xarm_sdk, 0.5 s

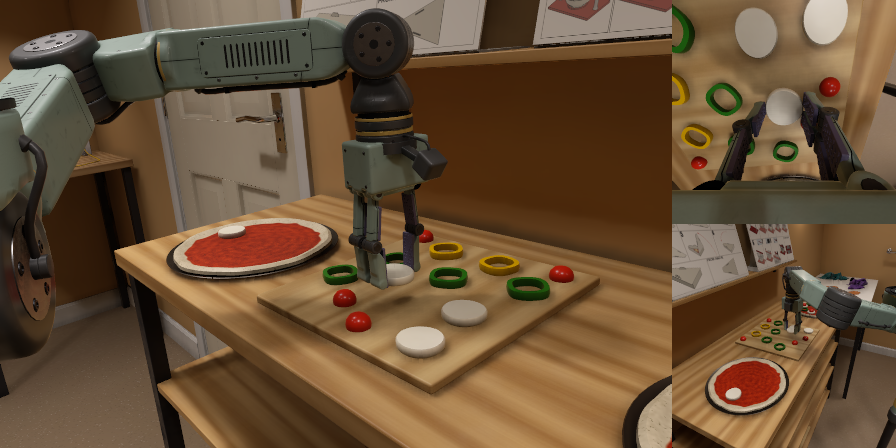R 618 148 64, 0 0 -100, -98 -19 0, 47. Base. Camera 344 -388 300, 35 89 -29, 92 -38 -8
arm.set_servo_cartesian([617.8, 148.5, 63.9, 179.9, -0.1, -79.1])
arm.set_gripper_position(332)
base.move(0.0, 0.0, 0.0)

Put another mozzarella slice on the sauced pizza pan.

arm.set_servo_cartesian([580.3, 224.2, 72.3, 179.9, -0.1, -77.5])
arm.set_gripper_position(318)
base.move(-0.1, 0.0, 0.0)
